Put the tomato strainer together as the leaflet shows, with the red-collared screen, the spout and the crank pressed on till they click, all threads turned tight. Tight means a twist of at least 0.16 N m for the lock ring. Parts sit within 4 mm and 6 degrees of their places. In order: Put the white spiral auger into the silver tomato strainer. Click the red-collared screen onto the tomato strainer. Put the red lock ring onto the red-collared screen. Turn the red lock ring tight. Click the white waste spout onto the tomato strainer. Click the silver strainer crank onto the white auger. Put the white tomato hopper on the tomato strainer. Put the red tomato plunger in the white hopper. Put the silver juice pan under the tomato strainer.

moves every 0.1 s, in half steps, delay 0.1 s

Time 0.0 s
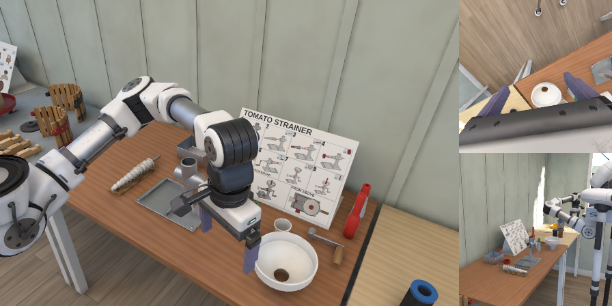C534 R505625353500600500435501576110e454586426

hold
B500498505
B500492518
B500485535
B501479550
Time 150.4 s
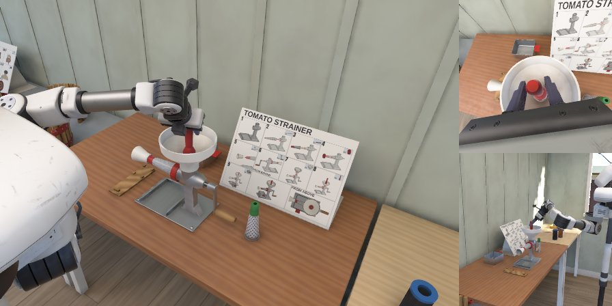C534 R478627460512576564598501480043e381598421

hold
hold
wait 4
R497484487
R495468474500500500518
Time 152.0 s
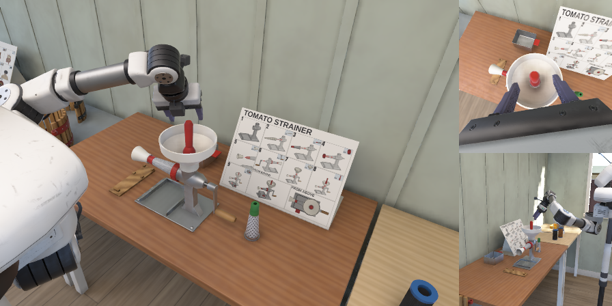C534 R477611453512583555599489496068e383591420

R500500502500500500500
hold
R500502500
hold
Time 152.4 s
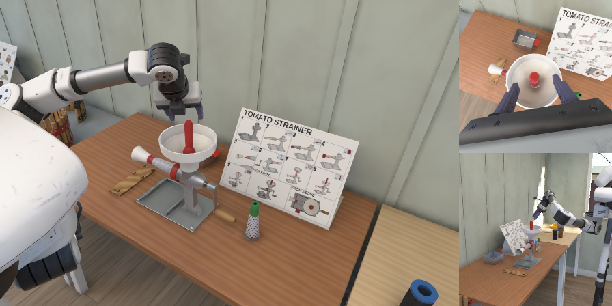C534 R477611453512583554599488497068e384591420

R500500500 B505505500
B513513500
B522521500
B529528500
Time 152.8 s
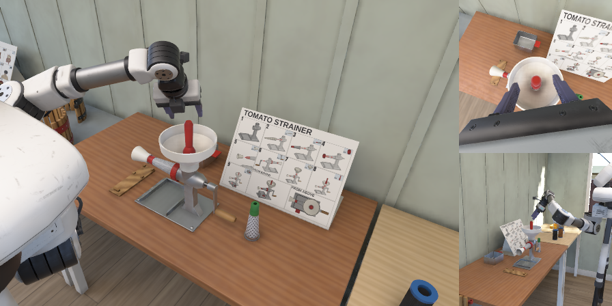C534 R476611455512583554599488497068e383591424

B534534500
B537536500
B537535501
B533533501
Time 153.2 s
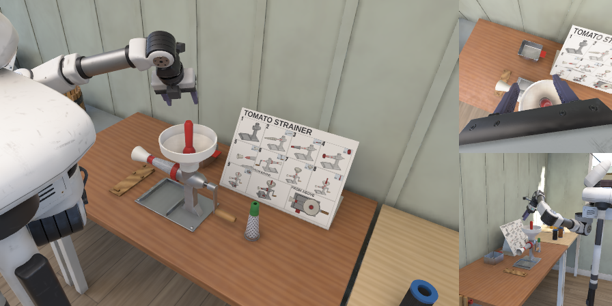C534 R471611478512583554599488497068e378591443

B528528500
B521521500
B513512500
hold
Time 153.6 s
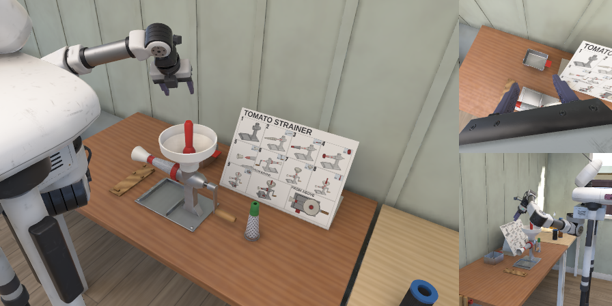C534 R467611494512583554599488497068e374591460

hold
hold
hold
hold
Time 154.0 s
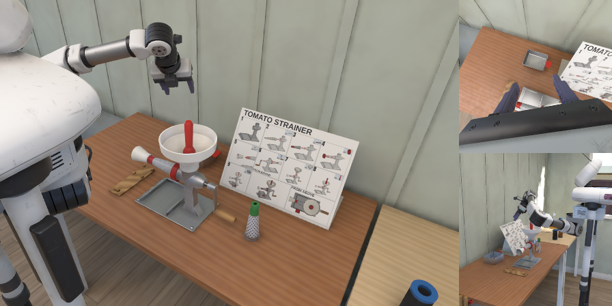C534 R467611494512583554599488497068e374591462

hold
hold
R510522512491490494500
R521548525480478488500
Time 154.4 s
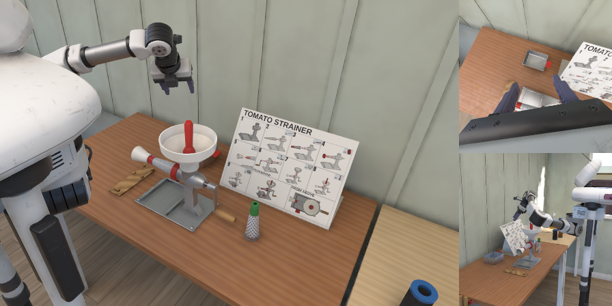C534 R467611495512584554599487498068e374591462

R531574537473468484500
R537588547469462483500
R540596551466458485500
R543596550468458485500
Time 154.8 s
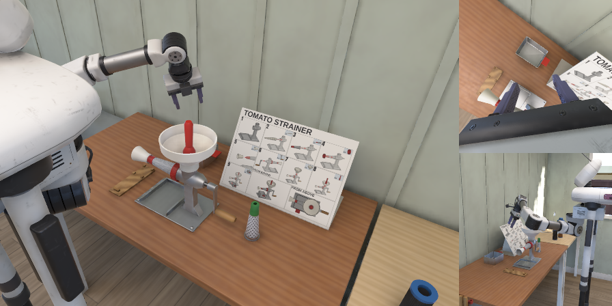C534 R474628504511592537594478527068e380599467

R543596550468456487500
R541594550467454491500
R541594550468454495500e567556520
R539592549468456495500
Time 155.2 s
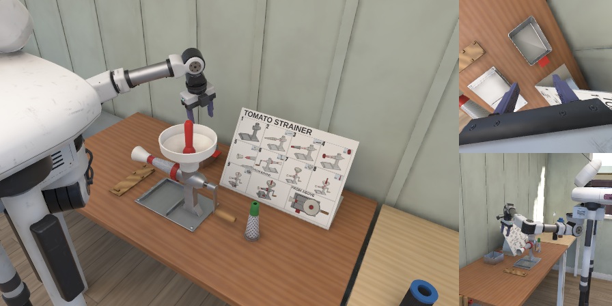C534 R483649515509598516577483562068e393610474

R536584544472460498500
R530572539478464499500
R524554530485474501500
R516534520490486500500
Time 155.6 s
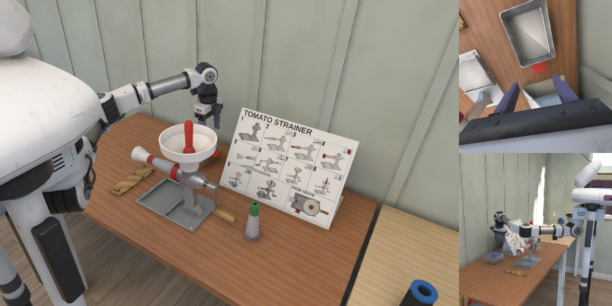C534 R490667524508600498555497583068e408620477

R508516510496494499500
R502504502500498500500
hold
hold
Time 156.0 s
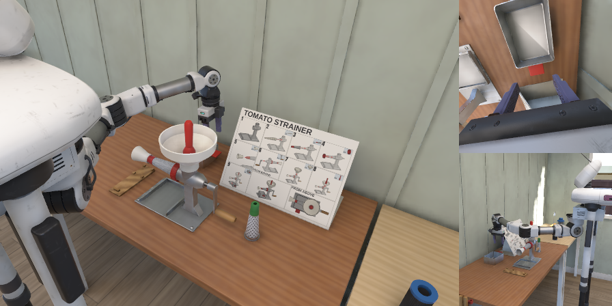C534 R492670526508600495552500586068e413622477

R500500502
hold
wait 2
R504520499
R507544497
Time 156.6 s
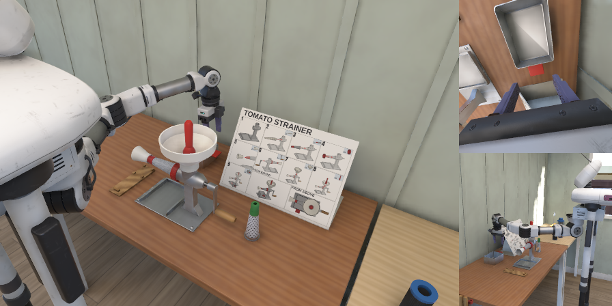C534 R492670526508600496552500586068e413622477

R509560496
R511566496
R511566498500502500500
R507560497
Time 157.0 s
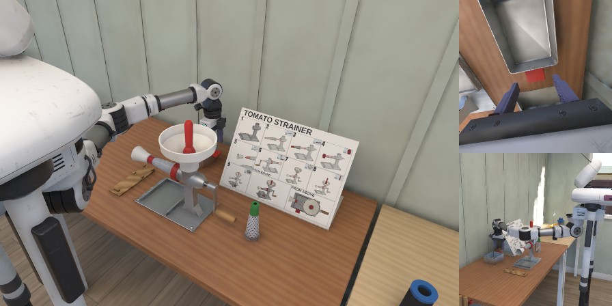C534 R494682525508600496552500586068e414628476

R505548497
R502540498
R502528498
R502516498
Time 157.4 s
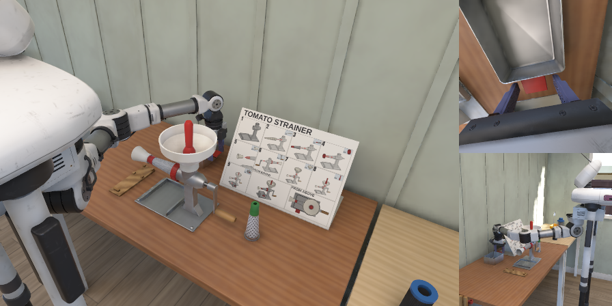C534 R495694525507600495553500585068e416633476

hold
R500502500
R500502502500500500460
R500500500500500500460
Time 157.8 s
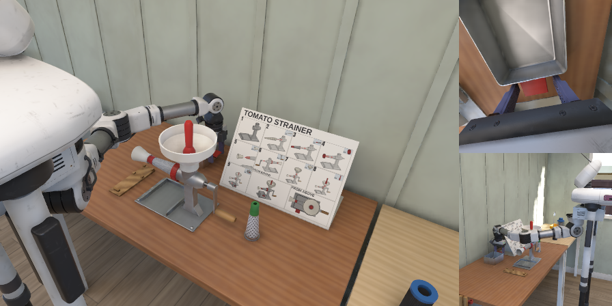C534 R495695525507600495553500585068e416634476

R500500500500500500460
hold
R500500500500500500460
R500500500500500500460
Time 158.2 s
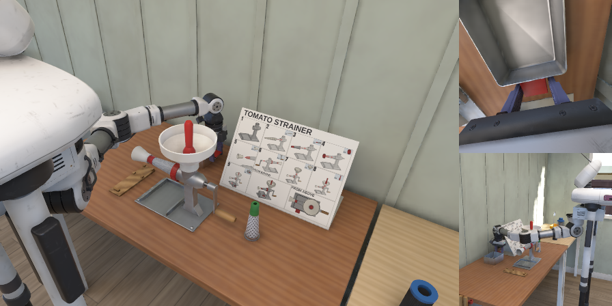C534 R495695525507600495553500585044e416634476

R500500500500500500490
R500500500500500500490
R500500500500500500490
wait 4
R500482500
R494464501500502500500
R456464503502514502500
